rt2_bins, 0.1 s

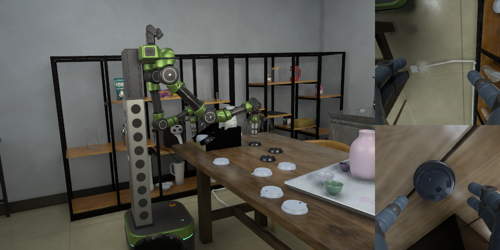R 717 -201 844, -1 0 -100, -60 -80 0, 88, tips 0 -53 146, 12 52 147, -12 52 147. L 444 390 784, 0 0 -100, 17 98 0, 88, tips 0 53 146, 12 -52 147, -12 -52 147. Base. Camera -363 -1942 1276, 31 94 -17, 95 -32 -5

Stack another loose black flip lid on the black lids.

0 128 128 128 128 128 128 78 128 128 128 128 128 128 128 128 128 128 128 128 128 128 128 76 128 128 128 128 128 128 128 128 128 128 128 128
